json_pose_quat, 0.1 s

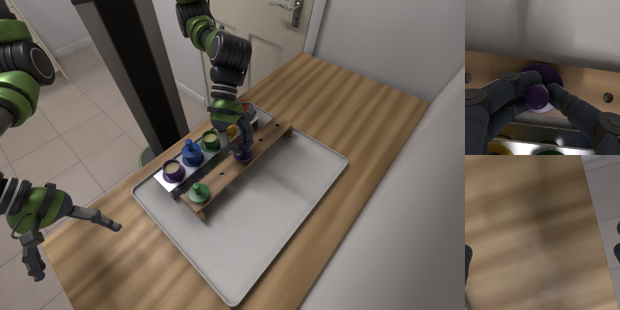R 650 -230 955, 35 2 -94, 21 -98 6, 126, tips 0 -75 146, 12 74 147, -12 74 147. L 560 178 950, 35 17 -92, 43 -90 0, 4, tips 0 10 145, 12 -10 146, -12 -13 146. Camera 896 26 1424, -56 21 -80, 40 91 -4
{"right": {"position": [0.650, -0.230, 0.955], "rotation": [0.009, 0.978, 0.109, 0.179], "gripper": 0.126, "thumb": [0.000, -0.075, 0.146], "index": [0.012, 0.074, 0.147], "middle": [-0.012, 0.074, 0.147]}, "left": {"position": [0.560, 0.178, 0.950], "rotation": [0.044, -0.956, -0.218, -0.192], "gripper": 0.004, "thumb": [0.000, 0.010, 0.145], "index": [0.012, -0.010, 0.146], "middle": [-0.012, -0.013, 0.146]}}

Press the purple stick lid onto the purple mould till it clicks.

{"left": {"position": [0.560, 0.178, 0.970], "gripper": 0.000, "thumb": [0.000, 0.003, 0.142], "index": [0.012, -0.006, 0.144], "middle": [-0.012, -0.005, 0.143]}}
